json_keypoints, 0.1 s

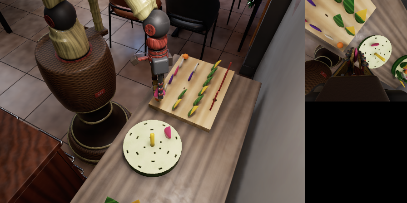R 547 105 985, 14 -6 -99, 87 -47 15, 11. Base. Camera 935 -266 1640, -46 39 -80, 66 75 -1
{"arm": {"points": [530.2, 111.7, 1104.0, 534.1, 111.7, 983.1, 560.7, 97.4, 987.9]}, "base": [0.0, 0.0, 0.000]}

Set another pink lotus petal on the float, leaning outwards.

{"arm": {"points": [538.6, 52.9, 1103.4, 542.6, 52.7, 982.5, 572.2, 48.4, 987.3]}, "base": [0.1, 0.1, 0.000]}
